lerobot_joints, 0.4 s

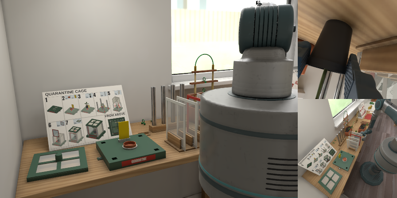R joints 22 75 101 -74 -54 4, 595 -15 59, 52 63 -57, -77 64 0, 58. Torso joints 344. Base. Camera -646 294 477, 98 3 -21, 2 -100 -3
{"j1.pos": 21.5, "j2.pos": 75.3, "j3.pos": 101.2, "j4.pos": -74.2, "j5.pos": -54.2, "j6.pos": 4.2, "grip.pos": 64, "t1.pos": 344.1, "forward.pos": 0.0, "left.pos": 0.0, "turn_left.pos": 0.0}

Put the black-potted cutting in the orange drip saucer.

{"j1.pos": 21.5, "j2.pos": 65.7, "j3.pos": 108.4, "j4.pos": -75.9, "j5.pos": -53.5, "j6.pos": 7.1, "grip.pos": 53, "t1.pos": 344.2, "forward.pos": 0.0, "left.pos": 0.0, "turn_left.pos": 0.0}
